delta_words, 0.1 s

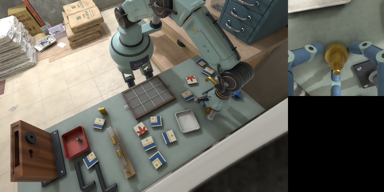R 257 619 286, -1 100 1, 43 0 90, 49, tips 0 -33 146, 29 16 146, -28 16 146. Base. Camera 642, -7 85 53, 100 9 0

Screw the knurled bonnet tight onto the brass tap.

R down 5 away 1 tipaway 0 open 1t500499500i499500500m500500500 B500500500
